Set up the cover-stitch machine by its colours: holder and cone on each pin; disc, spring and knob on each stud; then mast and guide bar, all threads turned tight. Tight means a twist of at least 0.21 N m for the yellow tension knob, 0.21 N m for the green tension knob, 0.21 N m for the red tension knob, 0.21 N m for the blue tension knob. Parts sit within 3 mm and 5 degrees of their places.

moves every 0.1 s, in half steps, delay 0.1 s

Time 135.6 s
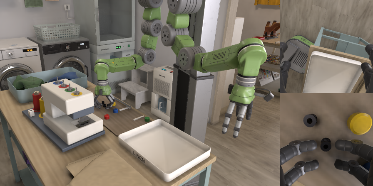C523 R445659568500600500599500487026t519479631i518521630m482521631r482479631e507590613 L584605434500600500439500421126t518574647i518426647m482426647r482574647e554564501

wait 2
R502500501t500506500i500495500m500494500r500505500
Ri500490500m500490500
Ri500495500m500495500r500505500
Rt500503500i500495500m500495500r500505500
Rt500497500i500499500r500505500
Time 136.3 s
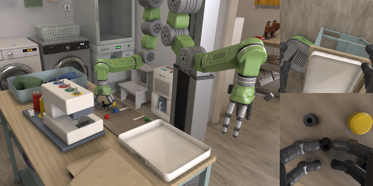C523 R445659568500600500599500487014t519484631i518514631m482514631r482484631e507590613 L584605434500600500439500421126t518574647i518426647m482426647r482574647e554564501

Rt500500499i500496498m500496498r500503498
Rt500505497i500490495m500491495r500508495
Rt500511494i500484491m500485491r500514491
R500490503t500511494i500485491m500487492
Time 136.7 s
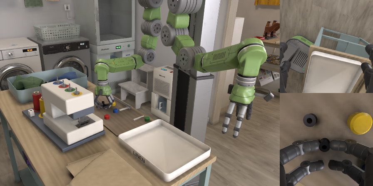C523 R445659568500600500599500487011t519485630i518511629m482507628r482492628e507590613 L584605434500600500439500421126t518574647i518426647m482426647r482574647e554564501

R499476502t500511495i500484492m500489495r500510495
R495452496500498500500r500511495
R490422487500494500500t500511494
R481400475500484500500t500510495i500485492m500492495r500509495
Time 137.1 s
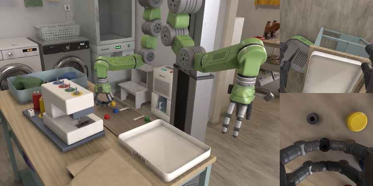C523 R445651567500600500599500488010t519485631i518511631m482505628r482493628e506589612 L584605434500600500439500421126t518574647i518426647m482426647r482574647e554564501

R470386464500470500500t500507496i500488493m500494496r500506496
R463380453501460498500t500506497i500490495m500496498r500504498
R458382447501454498500t500504498i500492496m500498499r500502499
R451386442500452497500i500494497m500500499r500501500
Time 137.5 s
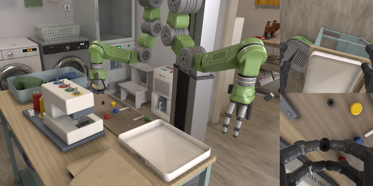C523 R438627558499600500599501512010t519485631i518511631m482505628r482493628e495583603 L584605434500600500439500421126t518574647i518426647m482426647r482574647e554564501

R445392437498452499500t500503498i500495497m500501500r500499500
R439400432500452500500
R431408429500450500500
R425418424500454500500t500505498i500493497m500498499r500502499
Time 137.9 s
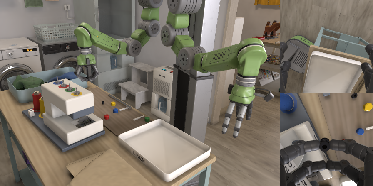C523 R425604543500600500589500546011t519485631i518511631m482506629r482491629e478566588 L584605434500600500439500421126t518574647i518426647m482426647r482574647e554564501

R417432421499462502500t500506497i500491495m500496498r500504498
R419448422499474502500
R427468431499486502500
R445490447i500492496
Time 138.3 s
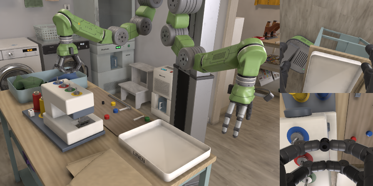C523 R408591526501600501574498567010t519485631i518511631m482505628r482492628e461549572 L583605434500600500439500421126t518574647i518426647m482426647r482574647e554564501

R468512470496498502500
R487520490t500505497m500498499r500502499
R497512500
Ri500493496
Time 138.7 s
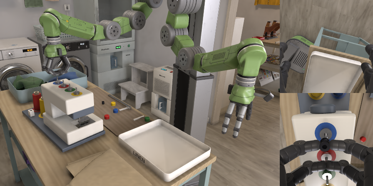C523 R401592519501600500573499568010t519485631i518511631m482505628r482492628e458546569 L584605434500600500439500421126t518574647i518426647m482426647r482574647e554564501

Rt500504498
hold
hold
R504508505
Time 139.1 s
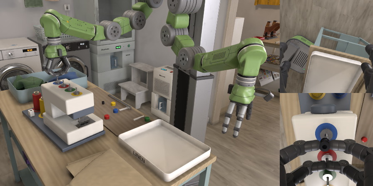C523 R401592519500600500573500568010t519485631i518511630m482505628r482492628e458546569 L584605434500600500439500421126t518574647i518426647m482426647r482574647e554564501

R505514506
R504516505
R502514504
hold
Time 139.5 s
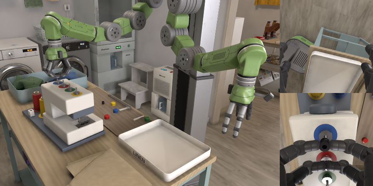C523 R402595519500600500573500568010t519485631i518511630m482505628r482492628e458548570 L584605434500600500439500421126t518574647i518426647m482426647r482574647e554564501

hold
hold
hold
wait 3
R503510502
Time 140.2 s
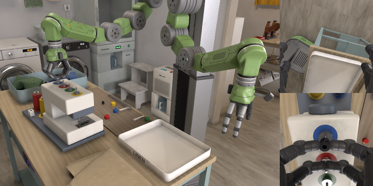C523 R402596519500600500573500568010t519485631i518511630m482505628r482492628e458548570 L584605434500600500439500421126t518574647i518426647m482426647r482574647e554564501

R503520502
R502522504
R502514504
R502508504
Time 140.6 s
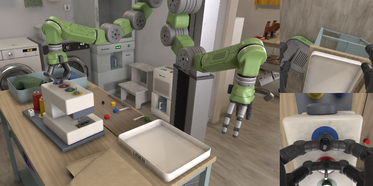C523 R402601520500600500573500568010t519485631i518511630m482505628r482492628e459550570 L584605434500600500439500421126t518574647i518426647m482426647r482574647e554564501

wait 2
Ri500494497
R502498504t500501499i500498499m500499499r500501499
R500496503t500499500i500501500m500501500r500499500
R502492501t500499500i500501500
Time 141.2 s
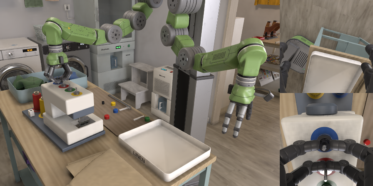C523 R402601520500600500573500568012t519484631i518512630m482506628r482492628e459550570 L584605434500600500439500421126t518574647i518426647m482426647r482574647e554564501

R503474502t500498500i500502500m500502500r500498500
R505456506500502500500t500498500i500502500m500503500r500497500
R514450521500506500500t500495500i500506500m500508501r500493501
R525454540500510500500t500495500i500507500m500512502r500490502
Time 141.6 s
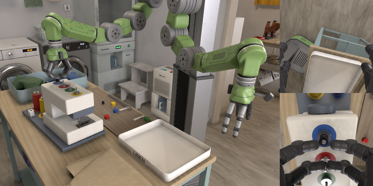C523 R403593521500600500575500566018t519481631i518515631m482510629r482488629e459549571 L584605434500600500439500421126t518574647i518426647m482426647r482574647e554564501

R544480567500522500500t500498500m500511502
R558508591500538500500r500494501
R569534604501556498500
R570552608502570497500
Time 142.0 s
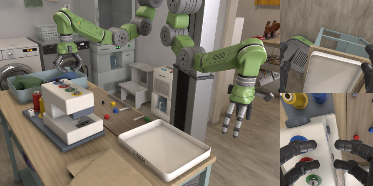C523 R414594539499600499590501544026t519479631i518520631m482520630r482480630e471560584 L584605434500600500439500421126t518574647i518426647m482426647r482574647e554564501

R569568604502578497500m500501500
R564578600501580498500
R560590592501578498500
R555602586502578497500
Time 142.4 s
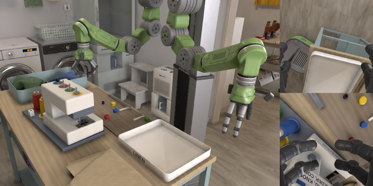C523 R428610560499600499599501486026t519479631i518521631m482521631r482479630e488576600 L584605434500600500439500421126t518574647i518426647m482426647r482574647e554564501

R548610575502576497500
R541616568501570498500
R534614557500554500500
R530606546500538500500
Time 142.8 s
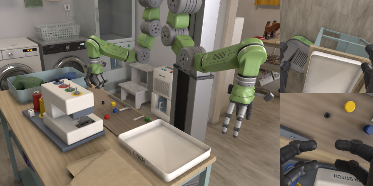C523 R437634574500600500580500440026t519479631i518521631m482521631r482479630e502589611 L584605434500600500439500421126t518574647i518426647m482426647r482574647e554564501

R521582532500522500500
R511556519
R505528509502502501500
hold
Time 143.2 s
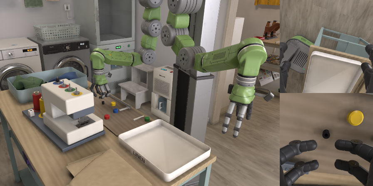C523 R440647579500600500574500433026t519479631i518521631m482521631r482479630e507590614 L584605434500600500439500421126t518574647i518426647m482426647r482574647e554564501

hold
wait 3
R500500500
hold
hold
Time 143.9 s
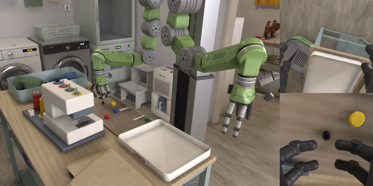C523 R440648579500600501574500432026t519479631i518521631m482521631r482479630e508590614 L584605434500600500439500421126t518574647i518426647m482426647r482574647e554564501

R499500502
hold
R500502503
R502514501
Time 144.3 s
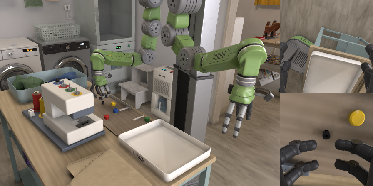C523 R439648579500600501574500433026t519479631i518521631m482521631r482479630e507590614 L584605434500600500439500421126t518574647i518426647m482426647r482574647e554564501

R502530501
R499540502
R499542502
R502532501
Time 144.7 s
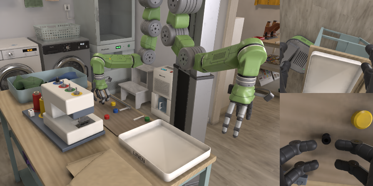C523 R439656579500600501574500433026t519479631i518521631m482521631r482479630e507591614 L584605434500600500439500421126t518574647i518426647m482426647r482574647e554564501

R502522501
hold
R500502503
hold
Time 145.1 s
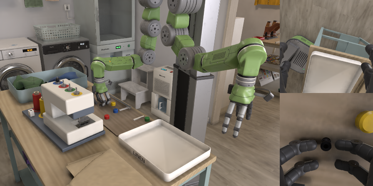C523 R439659579500600501574500432026t519479631i518521631m482521631r482479630e507591614 L584605434500600500439500421126t518574647i518426647m482426647r482574647e554564501

hold
Rt500503500i500497500m500497500r500502500
Rt500505500i500495500m500492500r500508500
Rt500505500i500495500m500495500r500510500
Rt500504500i500495500m500495500r500505500
Ri500495500m500495500r500504500
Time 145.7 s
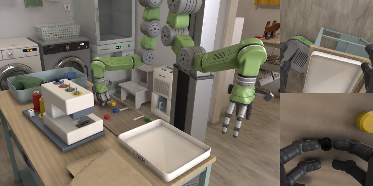C523 R439659579500600501574500433016t519484631i518516631m482515631r482487630e507591614 L584605434500600500439500421126t518574647i518426647m482426647r482574647e554564501

Rt500503500i500495500
Rt500500498i500497498m500497498r500504498
Rt500504496i500491494m500493495r500509495
Rt500509494i500486491m500488492r500513492
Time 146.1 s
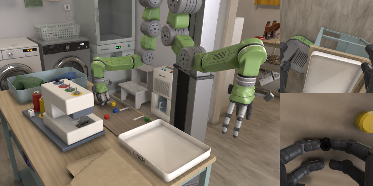C523 R439659579500600501574500433013t519484630i518513631m482510629r482490629e507591614 L584605434500600500439500421126t518574647i518426647m482426647r482574647e554564501

Ri500486492m500489493r500511493
R502498501t500511495i500485492m500489494r500511494
R502484501i500484492
R500468497
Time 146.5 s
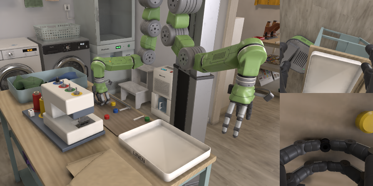C523 R439659579500600501574500432010t519486630i518512630m482507627r482495627e508591614 L584605434500600500439500421126t518574647i518426647m482426647r482574647e554564501

R497446485498496499500i500484491m500490494r500510494
R495424471498488499500t499508496i500486493m500491496r500508496
R492408455500474500500t499507497i500488494m500493497r500507497
R488396440500460500500t499506497i500490495m500495498r500505498
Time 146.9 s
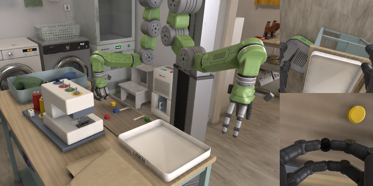C523 R439647575500600500576500436010t519486630i518512630m482507628r482495628e506590613 L584605434500600500439500421126t518574647i518426647m482426647r482574647e554564501

R486392431500446500500t500505497i500491495m500496498r500504498
R485394425501436498500t500504498i500493496m500498499r500502499
R480400421501432498500t500503498i500494497m500499499r500501499
R474404419498432499500t500503499r500501500
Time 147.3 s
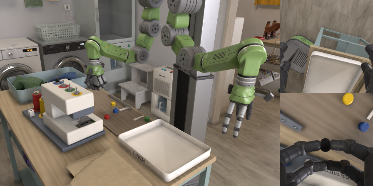C523 R435622558499600500597501475010t518486630i518512631m482507629r482494628e492583601 L584605434500600500439500421126t518574647i518426647m482426647r482574647e554564501

R470408415498432499500i500495498m500499500r500501500
R465414412500432500500i500495497
R460420408500432500500m500499499r500501499
R453430408498434499500
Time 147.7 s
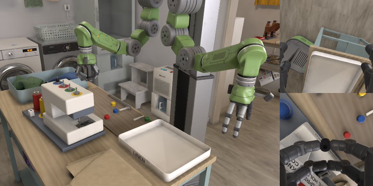C523 R429605541500600501598500520011t518485631i518512631m482508629r482494629e482570589 L584605434500600500439500421126t518574647i518426647m482426647r482574647e554564501

R445438404497440500500
R444448403497450500500
R448464414499464502500t500505497i500494497m500498499r500502499
R458484430498480503500
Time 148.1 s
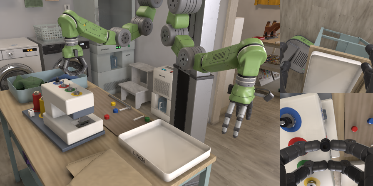C523 R417591517501600501578498563011t518485631i518512631m482508628r482494629e466549568 L584605434500600500439500421126t518574647i518426647m482426647r482574647e554564501

R473506456496492502500
R486518479496498502500i499493497m500497499r500503499
R495516496
hold
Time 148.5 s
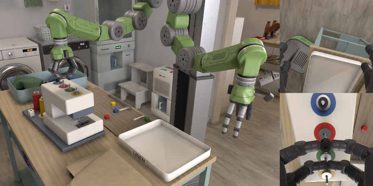C523 R412592508501600501574499568010t518486630i518512631m482507629r482494629e463546563 L584605434500600500439500421126t518574647i518426647m482426647r482574647e554564501

hold
Rt500504498i499493497m500498499r500502499
R502502501i499494497r500501499
R502508504i499494497m500499499
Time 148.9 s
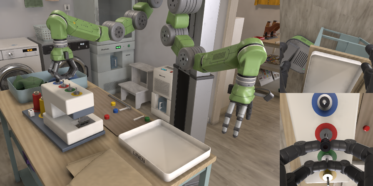C523 R412593508500600500574500567010t518486630i518512631m482507629r482494629e463546563 L584605434500600500439500421126t518574647i518426647m482426647r482574647e554564501

R502514504i499494497
R502516504i499494497
R502512504i499494497m500498499r500502499
R502508504i499493497m500497499
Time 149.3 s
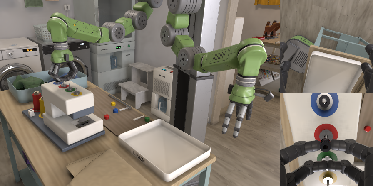C523 R412595508500600500574500567010t518486630i518512631m482508629r482494629e463547564 L584605434500600500439500421126t518574647i518426647m482426647r482574647e554564501

Rt500505498i499492496r500503498
R500498503i499492496
Ri499492496
Rt500504498i499493497r500502499
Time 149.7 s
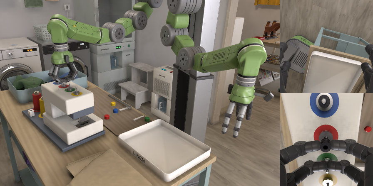C523 R412596508500600500574500567010t518486631i518512631m482507629r482494628e463548564 L584605434500600500439500421126t518574647i518426647m482426647r482574647e554564501

Ri499493497m500498499
Ri499494497
R502496504i499494496m500499499
Rt501503499i498494497r500501500
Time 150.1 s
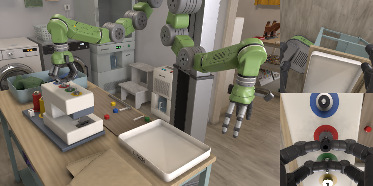C523 R412596508500600500574500567010t518486631i518512631m482507629r482494628e463548564 L584605434500600500439500421126t518574647i518426647m482426647r482574647e554564501

Ri498494497
Rt500504498i498494497m500498499r500502499
Ri498494497
R503504502i498494497
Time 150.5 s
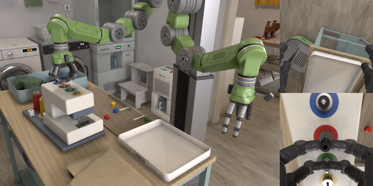C523 R412596508500600500574500567011t518486631i518512630m482507629r482494629e463548564 L584605434500600500439500421126t518574647i518426647m482426647r482574647e554564501

R503516502i498494497
R502522504i498494497
R502520504i498494497
R500512503i498494497
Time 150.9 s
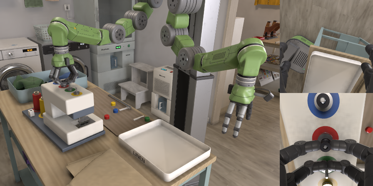C523 R412600508500600500574500567011t518486631i518512630m482507629r482494629e464550564 L584605434500600500439500421126t518574647i518426647m482426647r482574647e554564501

Ri498494497
R502500504i498493497
Ri498493497
Ri498493497
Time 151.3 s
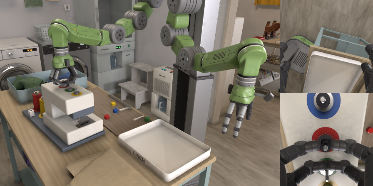C523 R412601508500600500574500567010t518486631i518512630m482507629r482494629e464550565 L584605434500600500439500421126t518574647i518426647m482426647r482574647e554564501

Rt500502499i499496498m500499499r500501499
R502498504t500501500i500499500m500499500r500501500
R502496504t500499500i500501500m500501500r500499500
R502496501t500498500i500502500m500502500r500498500
R502486501t500498500i500502500m500503500r500497500
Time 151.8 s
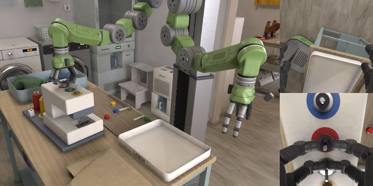C523 R412601508500600500574500567014t518484631i518514631m482509629r482493629e464550565 L584605434500600500439500421126t518574647i518426647m482426647r482574647e554564501

R502466504t500497500i500503500m500503500r500497500
R503452515500498500500t500493500i500507500m500510501r500488501
R504450534500496500500t500496499m500510501
R506466563500492500500m500508501r500491501
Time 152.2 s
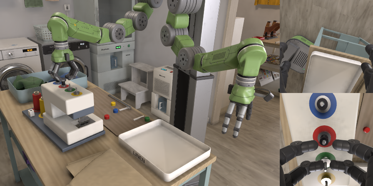C523 R412592511500600500573500568025t518478631i518520631m482517629r482484629e464549566 L584605433500600500439500421126t518574647i518426647m482426647r482574647e554564501

R508490595500486500500m500504501
R510514617501476498500t500500501r500498501
R512532628501466498500t500500501
R510546630501458498500
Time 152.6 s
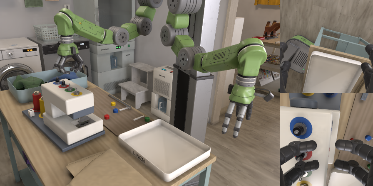C523 R413594534500600499560501580027t518479631i518521631m482520630r482480630e470557581 L584605434500600500439500421126t518574647i518426647m482426647r482574647e554564501

R509552626503454500500
R507558625503454500500
R505562623501454498500
R502564621501454498500
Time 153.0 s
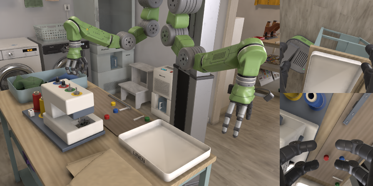C523 R415606561500600499530501596027t518479631i518521631m482521630r482480631e479566598 L584605434500600500439500421126t518574647i518426647m482426647r482574647e554564501

R501568620503454500500
R498570617503454500500
R496572613502454501500
R495576610502458501500
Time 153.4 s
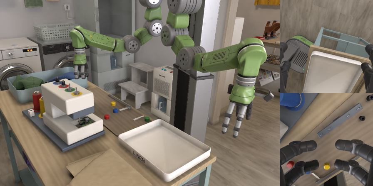C523 R414621586500600500495500600027t518479631i518521631m482521630r482480631e486573609 L584605434500600500439500421126t518574647i518426647m482426647r482574647e554564501

R495580608502462501500
R493582601502470501500
R493582591500480500500
R496572568500490500500
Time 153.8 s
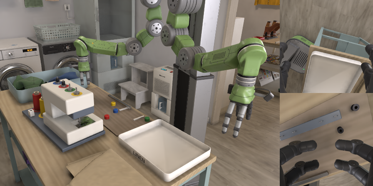C523 R412639608501600500472501596027t518479631i518521631m482521630r482480631e488577614 L584605434500600500439500421126t518574647i518426647m482426647r482574647e554564501

R498554539
R499532517
R501514508
hold
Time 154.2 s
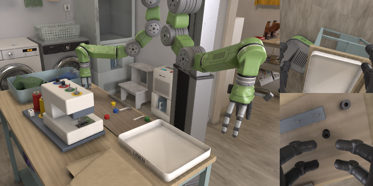C523 R411648614501600500471501596027t518479631i518521631m482521630r482480631e487579616 L584605434500600500439500421126t518574647i518426647m482426647r482574647e554564501

Re503474500
hold
R500498500
Re501480498
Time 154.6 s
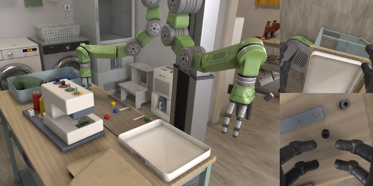C523 R411648614501600500471500596027t518479631i518521631m482521630r482480631e488578616 L584605434500600500439500421126t518574647i518426647m482426647r482574647e554564501

Re501480498
hold
hold
hold
